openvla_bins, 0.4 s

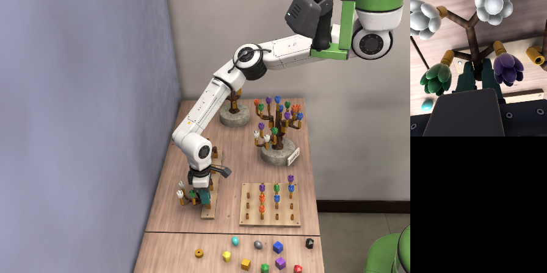R 2 212 1537, 13 79 59, 11 -61 79, 14. Base. Camera 1149, -10 -79 -60

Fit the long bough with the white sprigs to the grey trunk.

126 111 116 128 130 129 0 128 128 128
